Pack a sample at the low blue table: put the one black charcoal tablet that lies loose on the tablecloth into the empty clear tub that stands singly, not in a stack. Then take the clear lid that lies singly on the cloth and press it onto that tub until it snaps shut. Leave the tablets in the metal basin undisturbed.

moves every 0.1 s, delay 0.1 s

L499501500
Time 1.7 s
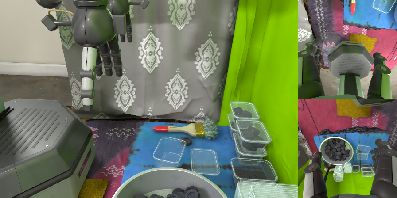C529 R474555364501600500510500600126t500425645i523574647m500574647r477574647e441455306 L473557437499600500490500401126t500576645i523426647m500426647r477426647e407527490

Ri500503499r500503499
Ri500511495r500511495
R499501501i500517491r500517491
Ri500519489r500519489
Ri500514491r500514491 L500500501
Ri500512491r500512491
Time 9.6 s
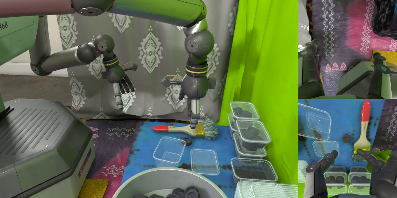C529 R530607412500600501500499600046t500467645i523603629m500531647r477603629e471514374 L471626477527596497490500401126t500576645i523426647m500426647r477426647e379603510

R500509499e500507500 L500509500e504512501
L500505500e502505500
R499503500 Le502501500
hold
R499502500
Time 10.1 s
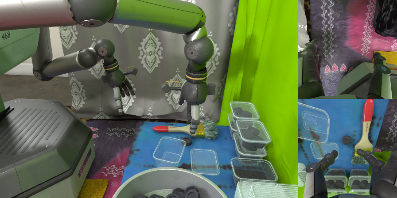C529 R531610412500600501501499600046t500467645i523603629m500531647r477603629e470518374 L471630478527596497490500401126t500576645i523426647m500426647r477426647e380608510

hold
hold
R498508500
R497516500
R496523500
R495525500
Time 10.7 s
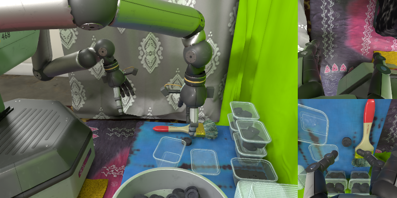C529 R530614412500600501501499600046t500467645i523603629m500531647r477603629e471520373 L471630478526596497490500401126t500576645i523426647m500426647r477426647e380608510

R496525499
R498520500
R499515500
R500510500
R500506500
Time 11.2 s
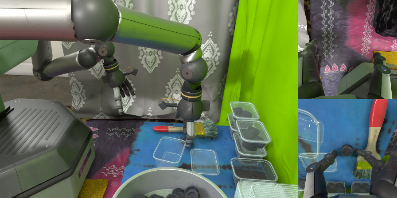C529 R528625412500600501501499600046t500467645i523603629m500531647r477603629e471527373 L471630478526596497490500401126t500576645i523426647m500426647r477426647e380608510

hold
hold
R499502500501500500500t500503500m500496500
Rt500507500m500493500
Rt500510500m500490500
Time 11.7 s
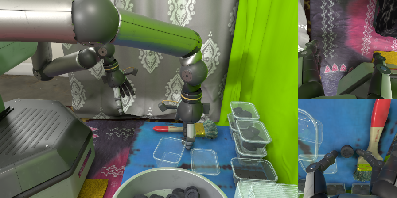C529 R528626412500600501501499600044t500468645i523603629m500529647r477603629e471528374 L471630478526596497490500401126t500576645i523426647m500426647r477426647e380608510

Rt500512500m500493500
Rt500507500m500495500
R500502501t500502500m500495500
Rt500502499i500498502m500494498r500498502
Rt500504498i500494505m500492497r500494505
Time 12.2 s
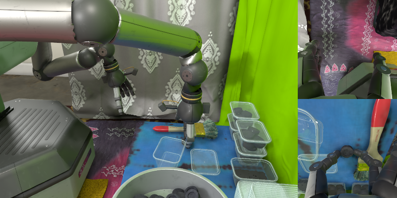C529 R529626412500600501501499600030t500474645i523603629m500522647r477603629e471528374 L471630478526596497490500401126t500576645i523426647m500426647r477426647e379608510

Rt500506498m500492497
Rt500506499i500494505m500493498r500494505
Ri500494505r500494505
Ri500494505r500494505
Ri500494504r500494504
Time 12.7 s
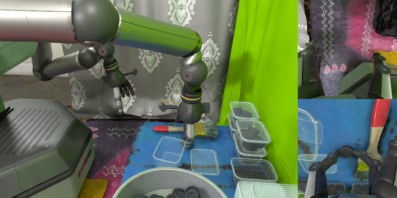C529 R529626412500600501501499600029t500474645i523595635m500521646r477595635e471528374 L471630478526596497490500401126t500576645i523426647m500426647r477426647e379608510

R499498500
R499492500i500499501r500498501
R500482499i500497502r500496502
R499473499499500500500r500496502
R495469494499498500500i500500499
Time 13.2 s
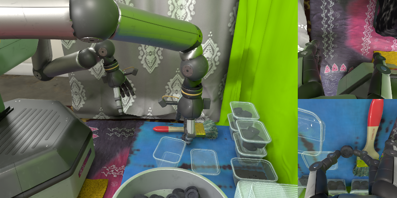C529 R528621412500600502501498600028t500475645i523590639m500521647r477589639e471525372 L471630478526596497490500401126t500576645i523426647m500426647r477426647e379608510

R489469486500496500500i500500499r500498501
R482475476500494500500i500499500
R476487467499491500500e492480455
R474495464500490501500e489483454
R475499467500491501500
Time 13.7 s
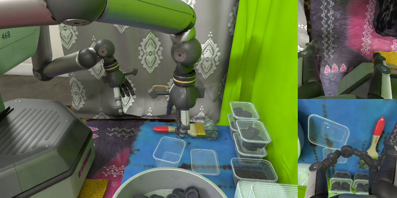C529 R520608400501600500489500599028t500475645i523588640m500521647r477587640e469514356 L471630477526596497490500401126t500576645i523426647m500426647r477426647e379608510

R481500476500493501500
R487501483500495500500
R493501491
R497501496
R499500499500500501500
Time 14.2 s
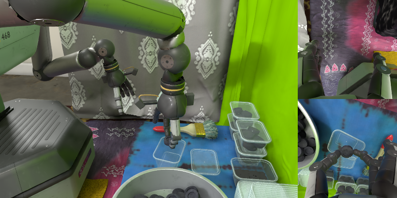C529 R513608390501600501480500598028t500475645i523587640m500521647r477587640e464511341 L471630477526596497490500401126t500576645i523426647m500426647r477426647e380609510

hold
hold
R501510500
R502519500
R502522499499501500500
